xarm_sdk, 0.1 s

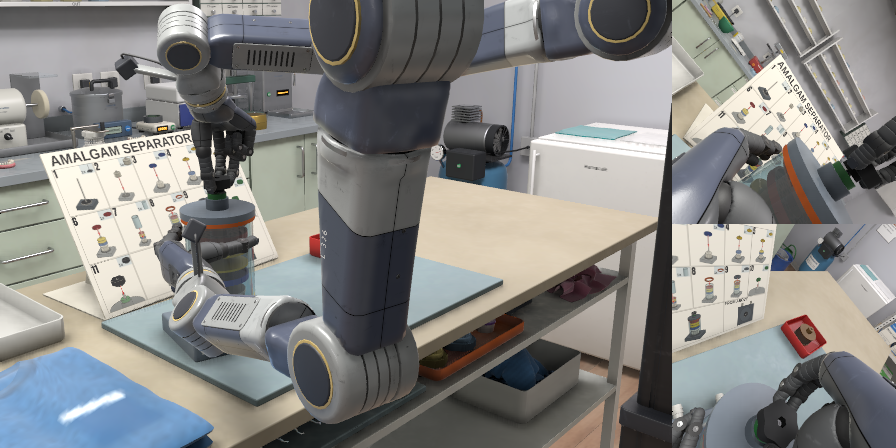R 604 -32 261, 0 0 -100, 45 -89 0, 34, tips 14 22 124, 24 72 125, 6 71 125, -10 43 56, -22 42 51. L 600 -15 180, 34 -93 11, -94 -34 0, 96, tips 15 18 120, 21 -110 122, 4 -112 122, -12 -113 118, -28 -110 98. Base. Camera -280 663 515, 65 -70 -28, -73 -68 0
right.set_servo_cartesian([604.3, -32.3, 261.2, -180.0, -0.1, 26.7])
right.set_gripper_position(304)
right.move_thumb(13.7, 21.9, 124.4)
right.move_index(23.5, 71.8, 124.9)
right.move_middle(6.2, 70.8, 125.1)
right.move_ring(-9.8, 42.7, 56.0)
right.move_little(-22.0, 41.6, 51.3)
left.set_servo_cartesian([599.5, -15.5, 179.5, 1.5, -83.9, 108.6])
left.set_gripper_position(850)
left.move_thumb(14.8, 18.3, 119.9)
left.move_index(20.9, -110.1, 122.4)
left.move_middle(3.6, -112.4, 121.8)
left.move_ring(-12.4, -112.9, 118.3)
left.move_little(-28.3, -109.6, 98.0)
base.move(0.0, 0.0, 0.0)

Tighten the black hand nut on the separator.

right.set_servo_cartesian([606.3, -32.3, 261.5, -180.0, -0.1, 39.2])
right.set_gripper_position(296)
right.move_thumb(12.7, 20.9, 124.4)
right.move_index(23.5, 72.8, 124.9)
right.move_middle(6.2, 71.8, 125.1)
right.move_ring(-9.8, 42.9, 55.7)
right.move_little(-21.3, 40.8, 52.1)
left.set_servo_cartesian([599.8, -14.9, 179.4, 1.6, -83.9, 108.4])
left.move_thumb(14.9, 18.1, 119.1)
left.move_index(21.0, -114.6, 120.1)
left.move_middle(3.6, -112.4, 121.7)
left.move_ring(-13.3, -113.0, 118.5)
left.move_little(-28.3, -110.1, 98.0)
base.move(0.0, -0.1, 0.0)
